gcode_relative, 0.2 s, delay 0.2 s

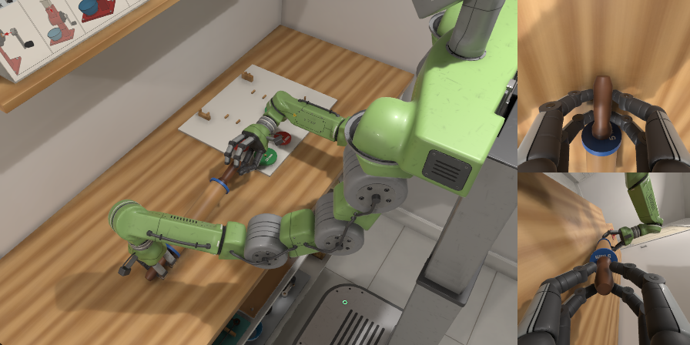R 517 40 95, 1 98 -22, 32 20 93, 17, tips 18 -17 146, 18 16 145, -18 16 145, -18 -16 145. L 523 386 23, 1 -18 -98, 100 0 1, 20, tips 18 16 146, 18 -20 145, -18 -19 146, -18 15 145. Base. Camera -80 832 1171, 36 -56 -74, -83 -55 1

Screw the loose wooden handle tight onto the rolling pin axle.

T1 G91 G1 X0.0 Y0.0 Z0.0 A-1.5 B-23.8 C5.7 S20.1
T1 M100 (thumb) 0.0 2.6 -0.1
T1 M100 (index) 0.0 -2.8 -0.1
T1 M100 (middle) 0.0 -2.3 -0.1
T1 M100 (ring) 0.0 2.4 -0.1
T2 G91 G1 X0.0 Y0.0 Z0.0 A0.0 B0.0 C0.0 S5.0
